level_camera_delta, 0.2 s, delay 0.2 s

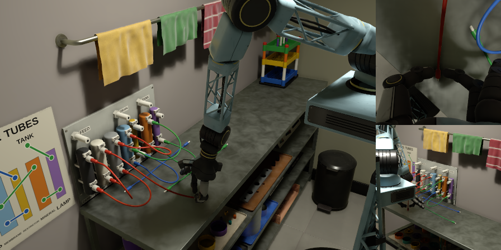R -4 835 1019, -27 96 -1, -20 -5 98, 16, tips 0 -20 158, 30 123 158, 0 19 160, -30 123 158. Base. Camera 867, -2 46 89, 100 4 0

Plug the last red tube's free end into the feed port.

R495512500499499506490t500505500i500503498m500495500r500502499 B500500500
